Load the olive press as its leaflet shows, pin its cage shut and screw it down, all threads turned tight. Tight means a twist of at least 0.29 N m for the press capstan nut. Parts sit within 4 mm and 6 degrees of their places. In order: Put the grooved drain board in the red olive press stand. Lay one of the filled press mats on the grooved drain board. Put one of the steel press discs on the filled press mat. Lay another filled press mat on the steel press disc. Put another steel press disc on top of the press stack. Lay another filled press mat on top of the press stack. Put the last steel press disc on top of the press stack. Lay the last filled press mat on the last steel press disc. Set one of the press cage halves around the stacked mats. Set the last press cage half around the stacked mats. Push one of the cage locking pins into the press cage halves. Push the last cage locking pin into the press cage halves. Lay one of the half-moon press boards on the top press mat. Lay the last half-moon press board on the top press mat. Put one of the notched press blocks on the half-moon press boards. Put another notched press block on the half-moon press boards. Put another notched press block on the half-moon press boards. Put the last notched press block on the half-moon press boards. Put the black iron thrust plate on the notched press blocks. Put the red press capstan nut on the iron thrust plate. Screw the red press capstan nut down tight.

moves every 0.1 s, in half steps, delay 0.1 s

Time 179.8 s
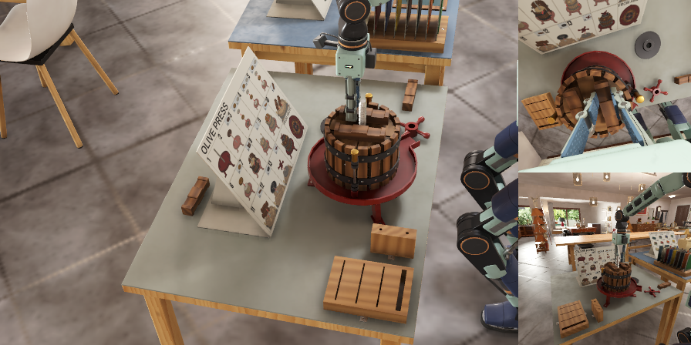C543 R531760563501600499527500596027e610653572

hold
R500500500
hold
hold
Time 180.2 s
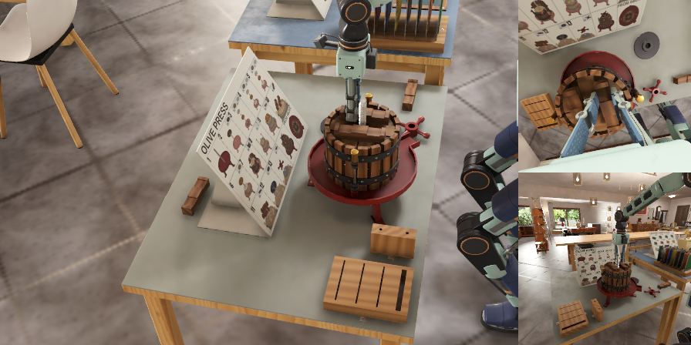C543 R531760563501600500527500596027e610653572

hold
R500500500500500500510
hold
hold
hold
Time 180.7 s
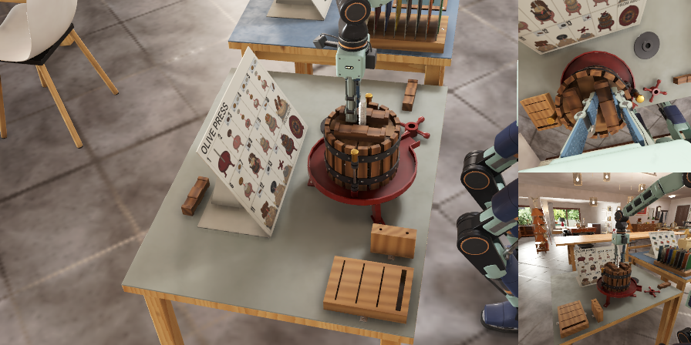C543 R531760563501600500527500596037e610653572

hold
hold
R500480500
R501460504
R504458527
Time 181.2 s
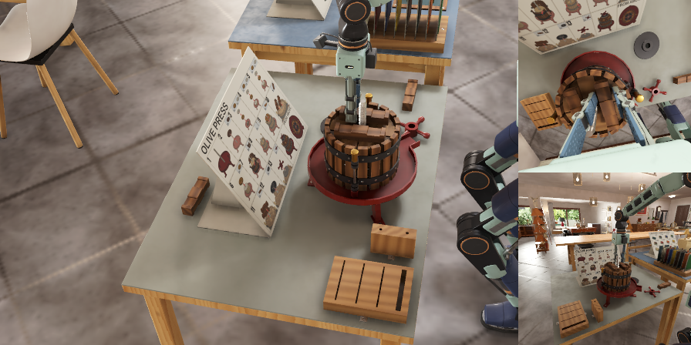C543 R531757564501600500527500596037e611652573

R506468554500498500513
R515484587499492498500
R523494610499484498500
R536510621500468500500
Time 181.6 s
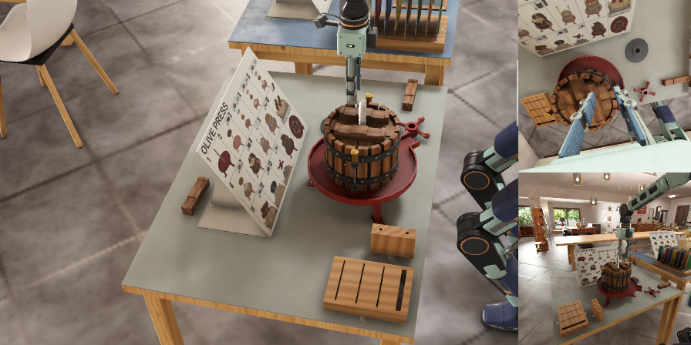C543 R533752578501600499522501597050e615648581

R545522617500452500500
R553536611500440500500
R558546608502434499500
R564556599503430500500
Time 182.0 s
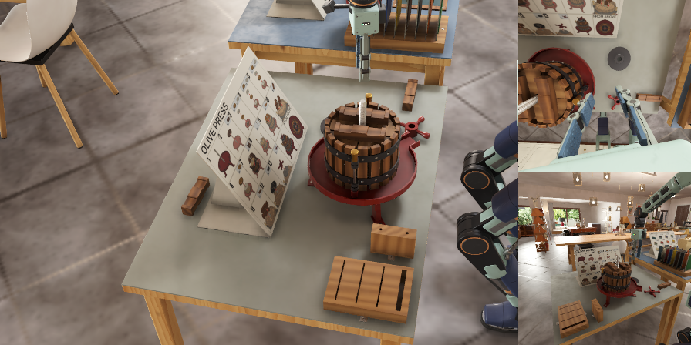C543 R543757603501600499485501599050e619644592

R567562590501428502500e507494531
R572568582500428500500e500500532
R571574574502430499500
R574584568502430499500
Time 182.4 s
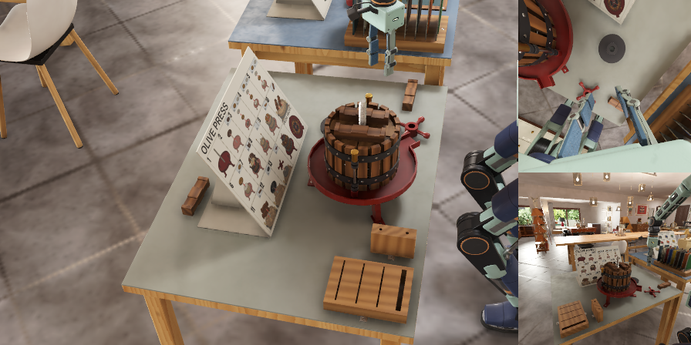C543 R558771622500600499437501577050e619644600

R574588561500434500500
R569590550501442502500
R562590540503450500500
R542572525502466499500
